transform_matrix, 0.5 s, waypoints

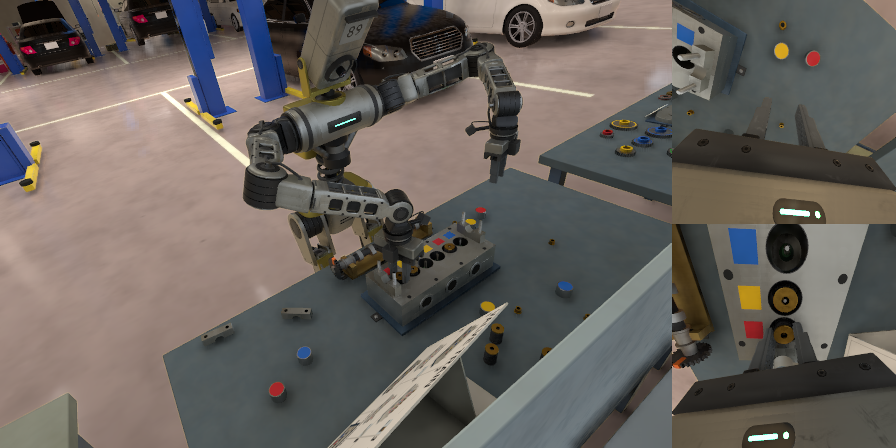R 455 -116 101, 0 0 -100, 97 24 0, 26. L 419 299 202, 0 0 -100, -24 97 0, 34. Base. Camera 975 -560 758, -72 39 -57, 56 82 -14
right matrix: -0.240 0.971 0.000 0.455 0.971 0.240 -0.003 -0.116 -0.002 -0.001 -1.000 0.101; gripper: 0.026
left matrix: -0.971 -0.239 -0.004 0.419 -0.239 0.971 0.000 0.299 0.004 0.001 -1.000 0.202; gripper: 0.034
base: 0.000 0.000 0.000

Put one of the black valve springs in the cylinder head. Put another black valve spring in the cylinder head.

right matrix: -0.248 0.969 0.004 0.456 0.969 0.248 0.005 -0.116 0.004 0.005 -1.000 0.106; gripper: 0.041
left matrix: -0.972 -0.235 -0.002 0.419 -0.235 0.972 0.001 0.299 0.002 0.002 -1.000 0.202
base: -0.001 0.000 0.000
